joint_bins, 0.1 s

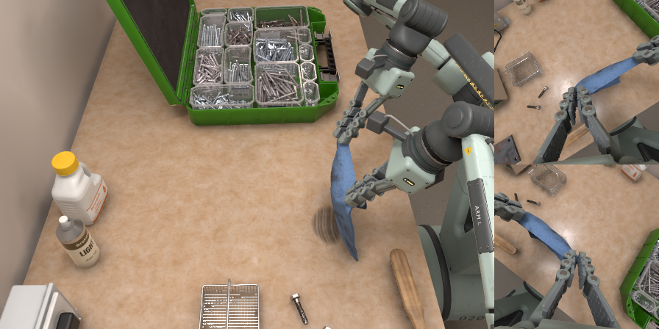R joints 117 37 -65 122 -76 98 64, 414 -43 1034, 45 23 -86, 44 -90 0, 6. L joints 120 48 -67 125 107 -99 -118, 414 109 1036, 47 -18 -86, -35 -94 0, 3. Torso joints 216. Camera 568 570 1669, 4 -65 -76, -100 -1 -5

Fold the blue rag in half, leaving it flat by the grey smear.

120 130 123 130 117 122 124 17 121 132 121 132 117 138 124 0 129
